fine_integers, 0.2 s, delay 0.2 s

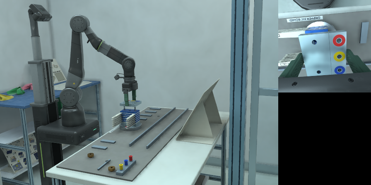R 421 80 160, 0 -1 -100, 0 100 -1, 88. Base. Camera 1189 -1470 585, -41 89 -21, 91 41 -4
42127,8016,16017,44,31413,-95,8761,0,0,0

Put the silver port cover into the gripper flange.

42086,7943,15231,184,31423,-101,7764,11,-7,4
